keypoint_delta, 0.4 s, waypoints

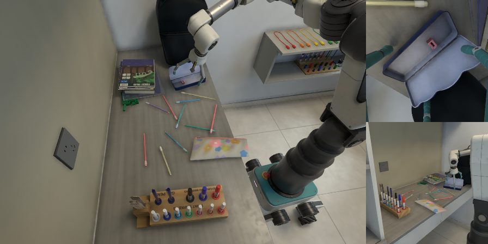R 18 634 836, -23 87 44, -60 -48 64, 152, tips 0 -82 200, 72 41 200, -71 41 199. Base. Camera 697, -2 79 61, 100 3 0

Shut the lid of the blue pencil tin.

R493486487500485485544540479t500509501i490494502m511493502 B500500500
